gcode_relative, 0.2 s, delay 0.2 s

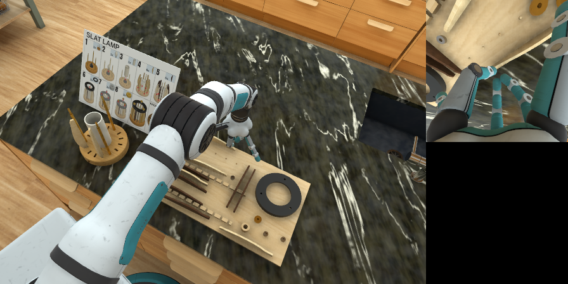R 732 148 65, 0 -1 -100, 97 23 0, 13, tips 0 -15 146, 113 -37 129, 9 12 146, -8 11 146, -113 -36 129. Base. Camera 191 -143 954, 45 32 -83, 66 -75 7

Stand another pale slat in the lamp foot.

G91 G1 X-2.7 Y9.2 Z-13.9 A0.5 B-0.3 C0.5 S12.4
